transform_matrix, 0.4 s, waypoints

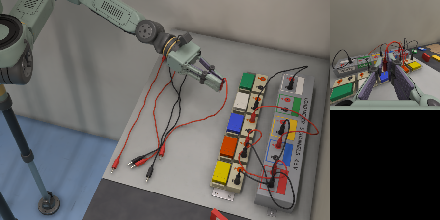R 779 5 151, 75 -64 -17, -65 -76 -4, 12. Base. Camera 621 -873 1084, 1 64 -77, 100 -2 -1
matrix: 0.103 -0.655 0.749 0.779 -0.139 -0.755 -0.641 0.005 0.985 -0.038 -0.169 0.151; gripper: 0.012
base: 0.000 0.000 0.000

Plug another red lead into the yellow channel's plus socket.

matrix: 0.068 -0.437 0.897 0.860 -0.004 -0.899 -0.437 -0.053 0.998 0.026 -0.063 0.133; gripper: 0.009
